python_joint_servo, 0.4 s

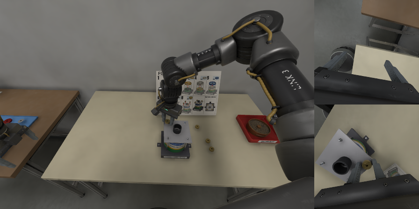R joints 110 19 -124 106 -59 11 42, 505 -167 1016, 0 0 -100, 74 67 0, 33. L joints 109 57 -122 96 -73 8 21, 501 470 1012, 0 0 -100, 96 -28 0, 110. Torso joints 819. Base. Camera 130 -19 1519, 70 -17 -69, -24 -97 0
right.servo_j([1.915, 0.330, -2.160, 1.858, -1.034, 0.184, 0.742])
right.gripper.move(0.033)
left.servo_j([1.894, 0.990, -2.132, 1.670, -1.268, 0.143, 0.366])
left.gripper.move(0.110)
torso.move(0.819)
base.move(0.000, 0.000, 0.000)

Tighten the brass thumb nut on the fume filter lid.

right.servo_j([1.940, 0.314, -2.215, 1.866, -0.976, 0.190, -0.250])
left.servo_j([1.890, 0.989, -2.132, 1.670, -1.265, 0.140, 0.367])
torso.move(0.821)
